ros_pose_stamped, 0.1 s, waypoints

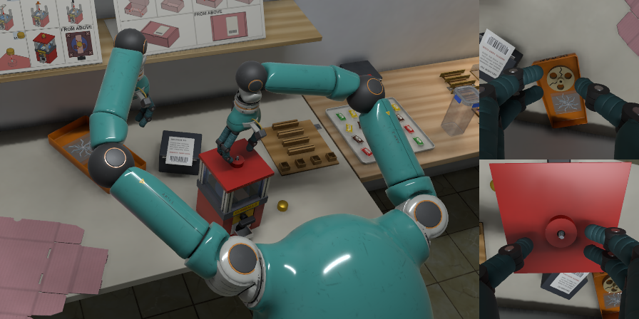R 434 85 268, -1 1 -100, -24 97 1, 51, tips 0 -35 146, 12 33 147, -12 33 147. L 578 325 292, 0 0 -100, -21 98 0, 31, tips 0 25 145, 12 -24 147, -12 -24 146. Base. Camera -531 587 1318, 63 -33 -70, -36 -93 12
right_pose: {position: {x: 0.4340, y: 0.0851, z: 0.2677}, orientation: {x: 0.120, y: -0.993, z: -0.005, w: 0.003}}
right_gripper: {position: 0.0513}
right_thumb: {thumb_x: 0.0000, thumb_y: -0.0352, thumb_z: 0.1457}
right_index: {index_x: 0.0115, index_y: 0.0332, index_z: 0.1466}
right_middle: {middle_x: -0.0115, middle_y: 0.0332, middle_z: 0.1465}
left_pose: {position: {x: 0.5776, y: 0.3246, z: 0.2918}, orientation: {x: -0.105, y: 0.995, z: 0.000, w: 0.000}}
left_gripper: {position: 0.0311}
left_thumb: {thumb_x: 0.0000, thumb_y: 0.0245, thumb_z: 0.1454}
left_index: {index_x: 0.0115, index_y: -0.0237, index_z: 0.1468}
left_middle: {middle_x: -0.0115, middle_y: -0.0236, middle_z: 0.1464}
base: {forward: 0.0000, left: 0.0000, turn_left: 0.000}

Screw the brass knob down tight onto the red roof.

right_pose: {position: {x: 0.4268, y: 0.0664, z: 0.2877}, orientation: {x: 0.118, y: -0.993, z: -0.003, w: 0.002}}
right_gripper: {position: 0.0466}
right_thumb: {thumb_x: 0.0000, thumb_y: -0.0323, thumb_z: 0.1453}
right_index: {index_x: 0.0115, index_y: 0.0315, index_z: 0.1461}
right_middle: {middle_x: -0.0115, middle_y: 0.0312, middle_z: 0.1460}
left_pose: {position: {x: 0.5776, y: 0.3237, z: 0.2921}, orientation: {x: -0.105, y: 0.995, z: 0.000, w: -0.001}}
left_gripper: {position: 0.0315}
left_thumb: {thumb_x: 0.0000, thumb_y: 0.0241, thumb_z: 0.1453}
left_index: {index_x: 0.0115, index_y: -0.0240, index_z: 0.1469}
left_middle: {middle_x: -0.0115, middle_y: -0.0238, middle_z: 0.1465}
base: {forward: -0.0003, left: 0.0003, turn_left: 0.000}
